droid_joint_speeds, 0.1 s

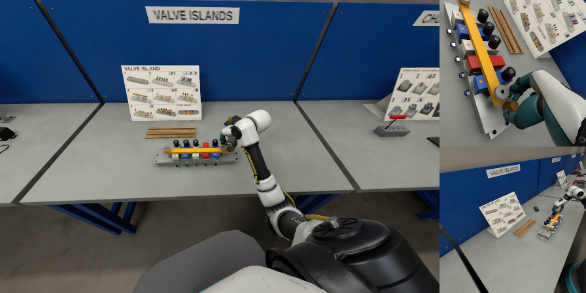R joints 20 17 120 29 -99 -5, 486 -257 68, 0 0 -100, 94 34 0, 23, tips 15 28 124, 24 66 126, 7 66 125, -10 40 65, -21 39 59. Torso joints 332. Base. Head -23 46. Camera 88 -37 571, 61 -27 -74, -39 -92 2

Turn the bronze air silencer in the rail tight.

[-0.25, 0.41, 0.20, 0.34, 0.18, 0.24, 0.75, 0.000, 0.000, 0.000, 0.000, 0.000, 0.000, 0.000, 0.000, 0.000, 0.000, 0.000, 0.000, 0.000, 0.000, 0.000, 0.000, 0.000, 0.000, 0.00, 0.00, 0.00]
